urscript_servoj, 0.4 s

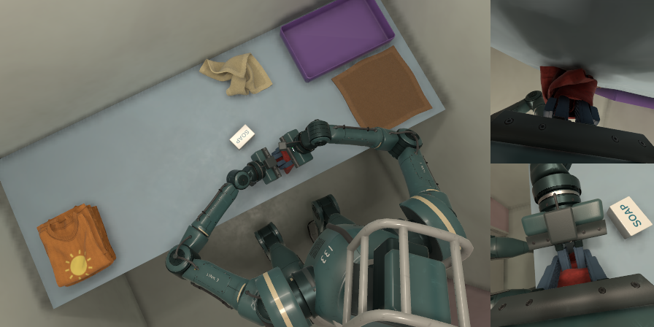R joints 47 27 -57 108 70 -80 -28, 404 9 858, -2 54 -84, 100 4 0, 43. L joints 53 41 -82 102 121 -27 111, 406 -26 842, 3 -93 -38, 100 3 -1, 11. Torso joints 359. Base. Camera 302 196 2061, 12 -6 -99, -44 -90 0
servoj([0.8161, 0.4661, -0.9880, 1.8775, 1.2299, -1.3928, -0.4879]) # right
rq_move(154) # right
servoj([0.9164, 0.7139, -1.4337, 1.7809, 2.1044, -0.4799, 1.9395]) # left
rq_move(229) # left
set_torso([0.359])
set_base([0.000, 0.000, 0.0000])

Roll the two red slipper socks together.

servoj([0.8110, 0.4663, -0.9916, 1.8727, 1.2245, -1.3882, -0.4934]) # right
rq_move(156) # right
servoj([0.9091, 0.7404, -1.4153, 1.7931, 2.1203, -0.4991, 1.9262]) # left
rq_move(227) # left
